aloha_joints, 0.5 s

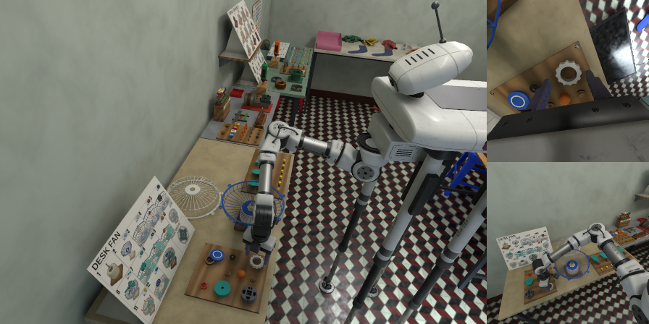R joints 21 100 -105 109 -86 74 23, 645 244 48, 1 -1 -100, -89 45 -1, 66. Torso joints 648. Base. Camera 732 970 1044, -1 -79 -61, -100 -2 5
[0.366, 1.741, -1.825, 1.906, -1.500, 1.285, 0.405, 0.60, 0.648, 0.000, 0.000, 0.000]

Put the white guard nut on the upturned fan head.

[0.362, 1.734, -1.835, 1.905, -1.511, 1.278, 0.410, 0.60, 0.648, 0.000, 0.000, 0.000]
